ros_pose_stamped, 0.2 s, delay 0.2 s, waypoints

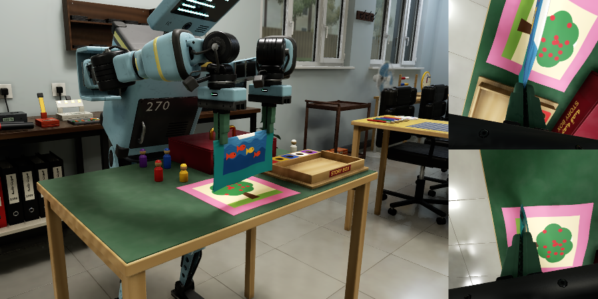R 661 -155 174, 0 1 -100, -97 -23 0, 3. L 613 41 174, 0 0 -100, -97 -23 0, 3. Base. Camera 1338 -645 343, -78 58 -23, 59 81 1
right_pose: {position: {x: 0.6612, y: -0.1545, z: 0.1741}, orientation: {x: -0.786, y: 0.619, z: 0.003, w: 0.005}}
right_gripper: {position: 0.0025}
left_pose: {position: {x: 0.6127, y: 0.0405, z: 0.1738}, orientation: {x: 0.784, y: -0.621, z: 0.000, w: 0.002}}
left_gripper: {position: 0.0026}
base: {forward: 0.0000, left: 0.0000, turn_left: 0.000}

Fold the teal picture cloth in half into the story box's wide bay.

right_pose: {position: {x: 0.6614, y: -0.1550, z: 0.1737}, orientation: {x: -0.782, y: 0.623, z: 0.000, w: 0.005}}
right_gripper: {position: 0.0050}
left_pose: {position: {x: 0.6125, y: 0.0400, z: 0.1732}, orientation: {x: 0.784, y: -0.621, z: 0.000, w: 0.003}}
left_gripper: {position: 0.0052}
base: {forward: -0.0014, left: 0.0494, turn_left: 0.059}
